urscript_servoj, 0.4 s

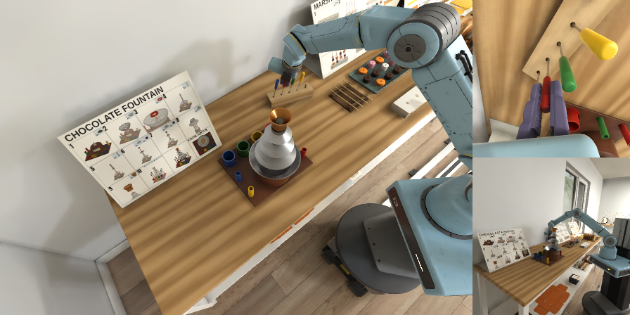R joints 48 50 -1 73 -20 55 -123, 481 -507 898, 4 -18 -98, -89 45 -12, 11. Torso joints 489. Camera 659 190 1555, 4 -50 -87, -100 4 -7
servoj([0.8415, 0.8717, -0.0204, 1.2807, -0.3498, 0.9631, -2.1450])
rq_move(217)
set_torso([0.489])

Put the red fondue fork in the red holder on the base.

servoj([0.8395, 0.8463, -0.0207, 1.2820, -0.3576, 0.9924, -2.1546])
rq_move(254)
